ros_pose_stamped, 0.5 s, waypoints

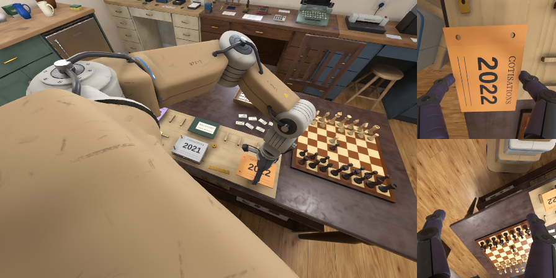R 325 -250 351, 0 0 -100, 0 100 0, 126, tips 0 -74 146, 0 74 147. L 358 111 72, 1 0 -100, 87 50 1, 99, tips 0 59 147, 0 -57 147. Base. Head 52 56. Camera 63 54 634, 34 44 -83, 79 -62 0
right_pose: {position: {x: 0.3255, y: -0.2498, z: 0.3505}, orientation: {x: 0.000, y: -1.000, z: -0.001, w: 0.002}}
right_gripper: {position: 0.1261}
right_thumb: {thumb_x: 0.0000, thumb_y: -0.0744, thumb_z: 0.1461}
right_index: {index_x: 0.0000, index_y: 0.0737, index_z: 0.1467}
left_pose: {position: {x: 0.3576, y: 0.1114, z: 0.0718}, orientation: {x: 0.502, y: 0.865, z: 0.003, w: 0.002}}
left_gripper: {position: 0.0989}
left_thumb: {thumb_x: 0.0000, thumb_y: 0.0586, thumb_z: 0.1465}
left_index: {index_x: 0.0000, index_y: -0.0569, index_z: 0.1472}
base: {forward: 0.0000, left: 0.0000, turn_left: 0.000}
head: {pan: 0.908, tilt: 0.979}

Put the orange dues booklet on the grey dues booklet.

right_pose: {position: {x: 0.3253, y: -0.2489, z: 0.3508}, orientation: {x: 0.000, y: -1.000, z: 0.000, w: 0.001}}
left_pose: {position: {x: 0.2972, y: 0.2203, z: 0.0972}, orientation: {x: 0.502, y: 0.865, z: 0.002, w: -0.001}}
left_gripper: {position: 0.0840}
left_thumb: {thumb_x: 0.0000, thumb_y: 0.0406, thumb_z: 0.1471}
left_index: {index_x: 0.0000, index_y: -0.0299, index_z: 0.1466}
base: {forward: 0.0001, left: -0.0001, turn_left: 0.000}
head: {pan: 0.906, tilt: 0.979}
